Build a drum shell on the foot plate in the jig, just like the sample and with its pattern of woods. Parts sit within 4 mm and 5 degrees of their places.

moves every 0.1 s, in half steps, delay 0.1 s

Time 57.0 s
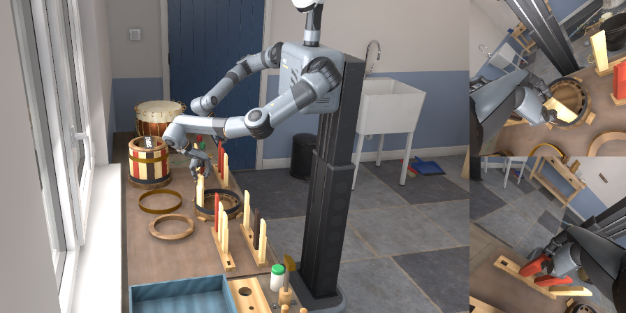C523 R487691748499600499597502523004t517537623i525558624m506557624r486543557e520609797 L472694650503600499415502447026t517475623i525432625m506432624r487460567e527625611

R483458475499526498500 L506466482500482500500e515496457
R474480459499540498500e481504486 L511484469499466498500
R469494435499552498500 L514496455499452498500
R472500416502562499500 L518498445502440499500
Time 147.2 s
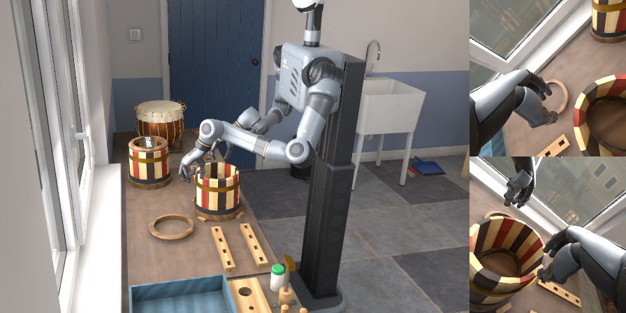C523 R481687687498600499401498487031t517522623i526571625m506570624r487540566e558656763 L466699627512599499599488495039t517480623i526425625m506425625r487460567e568645592

R389454561503532445500i500501500m500502500r500500501e387506426 L495600431503532523500
R403446553502530452500m500503501r500500501 L498602458502518514500
R426452541500522463500 L499602481500508506500
R455468527500514478500 L501590497501502502500
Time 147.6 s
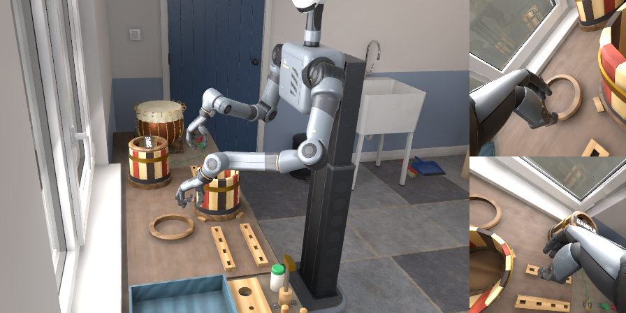C523 R461677698533594497406533507033t517522624i526572625m506572625r487540567e536656749 L465720617501600499598499478040t517481623i526425625m506425625r487460567e572645591

R481484512501506491500 L503568501
R497494503501502497500 L503542503
L503518501
L500504500
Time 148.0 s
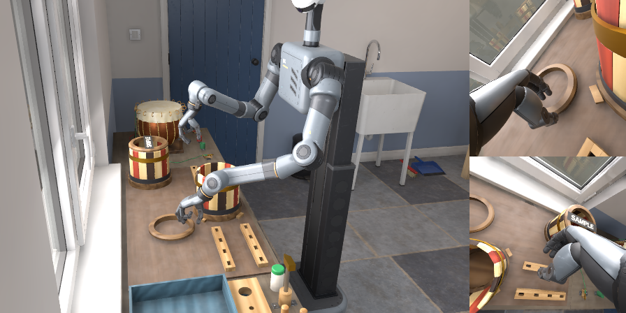C523 R459675700538593496408538509034t517521624i526572625m506572625r487540567e533655747 L465730617500600500598500478040t517481623i526425625m506425625r487460567e569648595

hold
hold
hold
L500500500
